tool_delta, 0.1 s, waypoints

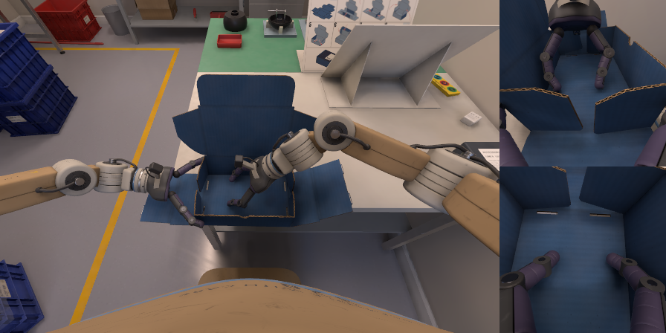R -47 516 267, -65 76 0, 1 0 100, 58, tips 0 -37 147, 0 37 148. L -106 491 258, 97 24 -1, -1 1 -100, 126, tips 0 95 131, 0 -95 134. Base. Head 0 56. Camera 1337, 0 83 56, 100 0 0

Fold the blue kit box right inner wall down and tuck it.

R517500480500499499495t500504499i500497499 L499499499499499498500t500493504i500508504 B500500500 E501500
